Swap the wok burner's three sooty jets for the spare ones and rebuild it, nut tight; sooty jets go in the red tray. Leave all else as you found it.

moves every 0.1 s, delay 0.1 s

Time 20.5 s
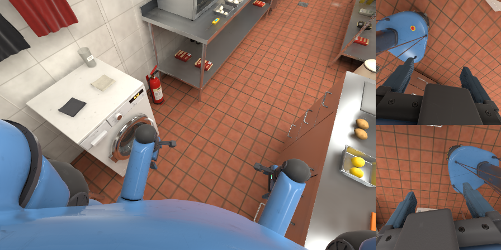C559 R589687290500600500472500404094e551648222 L466687321500600500512500599094e451649245

B538508474
B537508475
B536508475
B535508476
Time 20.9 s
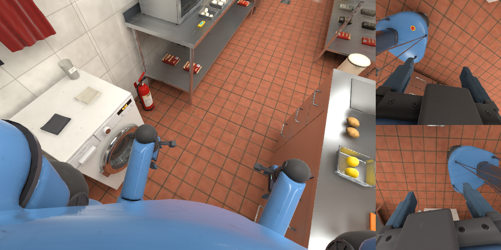C559 R589687290500600500472500404094e551648222 L466687321500600500512500599094e451649245

B535508477
B534508477
B533507477
B532507478
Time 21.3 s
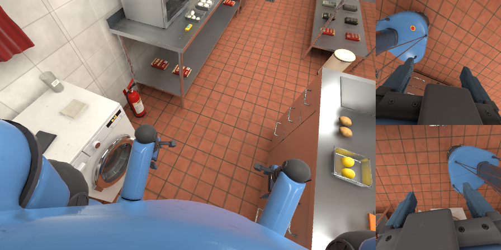C559 R589687290500600500472500404094e551648222 L466687321500600500512500599094e451649245

B531506480
B530506480
B529506480
B527507481
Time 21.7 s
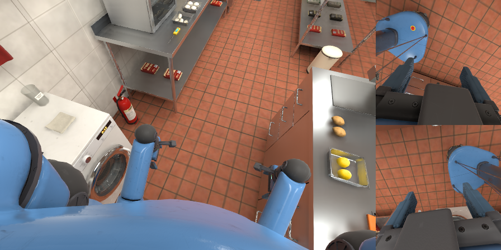C559 R589687290500600500472500404094e551648222 L466687321500600500512500599094e451649245

B526506482
B525506483
B525505483
B524505484
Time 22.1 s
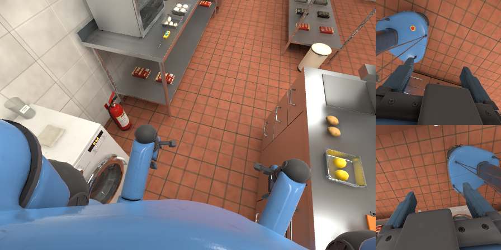C559 R589687290500600500472500404094e551648222 L466687321500600500512500599094e451649246

B522505485
B520505486
B520505486
B519504487
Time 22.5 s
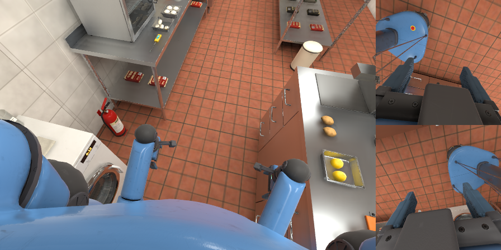C559 R589687290500600500472500404094e551648222 L466687321500600500512500599094e451649245

B517504488
B516504490
B515503490
B513503491
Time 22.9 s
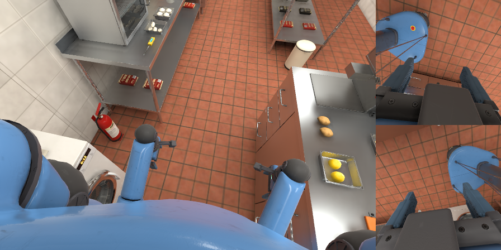C559 R589687290500600500472500404094e551648222 L466687321500600500512500599094e451649245

B512503492
B511503492
B510502493
B508502494
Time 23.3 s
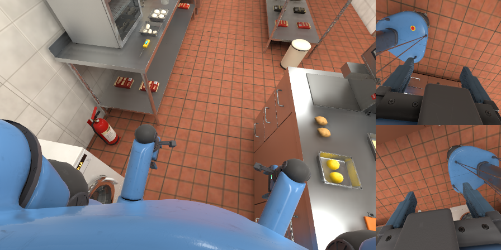C559 R589687290500600500472500404094e551648222 L466687321500600500512500599094e451649245

B507501496
B505501496
B504501497
B503501498
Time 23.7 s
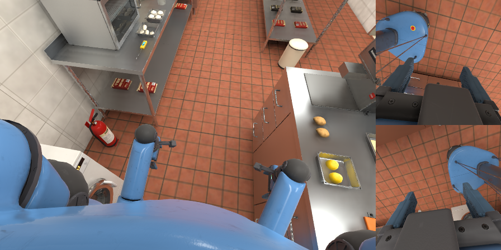C559 R589687290500600500472500404094e550648222 L466687321500600500512500599094e451649245

hold
hold
hold
hold
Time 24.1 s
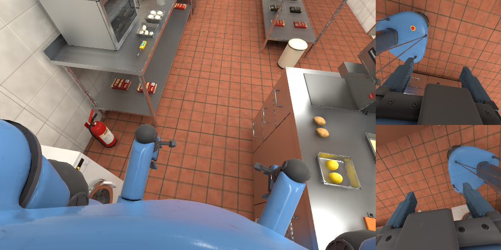C559 R589687290500600500472500404094e551648222 L466687321500600500512500599094e451649245

hold
B501500500
B503500500
B505500500
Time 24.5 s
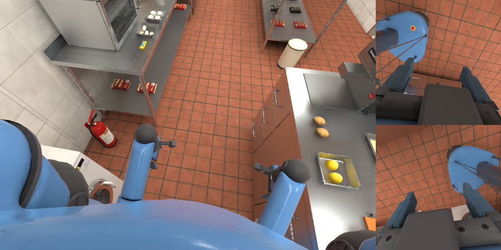C559 R589687290500600500472500404094e551648223 L466687321500600500512500599094e451649246

B507500500
B509501500
B510501500
B511500500
